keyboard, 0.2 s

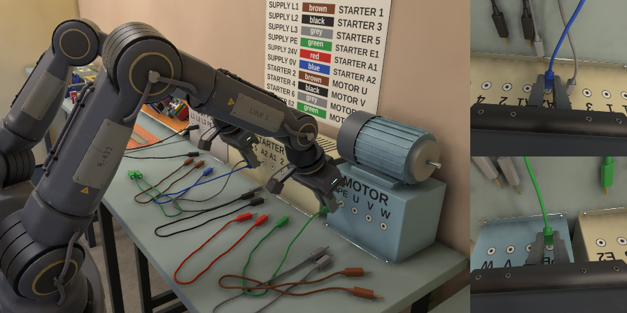R 199 447 794, 42 87 28, -55 0 83, 12. L 43 447 1022, 42 87 28, -56 0 83, 12. Base. Camera 526, 0 39 92, 100 0 0

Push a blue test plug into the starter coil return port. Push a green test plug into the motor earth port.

R> d7 w6 x12 L> d8 w5 x12
